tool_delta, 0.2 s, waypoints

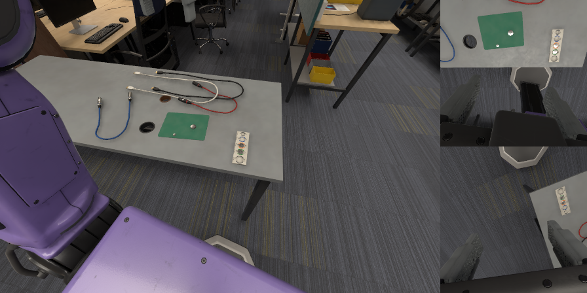R 286 45 175, 0 100 0, -92 0 39, 94. L -110 108 432, 0 100 0, 92 0 -39, 94. Base. Head 23 54. Camera 528, 0 81 58, 100 0 0

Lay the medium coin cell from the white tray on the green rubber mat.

R501500500500500500500 L499500499500500500500 B545500490
